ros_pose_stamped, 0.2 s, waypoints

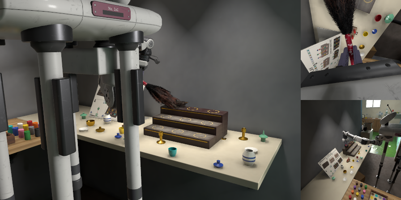R 738 274 305, -10 18 -98, -87 -49 0, 14. Base. Camera -481 -642 485, 81 56 -20, 57 -82 -2
pose: {position: {x: 0.7380, y: 0.2744, z: 0.3050}, orientation: {x: -0.859, y: 0.501, z: 0.088, w: 0.053}}
gripper: {position: 0.0145}
base: {forward: 0.0000, left: 0.0000, turn_left: 0.000}

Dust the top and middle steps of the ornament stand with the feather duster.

pose: {position: {x: 0.7345, y: 0.3618, z: 0.3065}, orientation: {x: -0.859, y: 0.502, z: 0.085, w: 0.056}}
gripper: {position: 0.0002}
base: {forward: 0.0000, left: 0.0003, turn_left: 0.000}
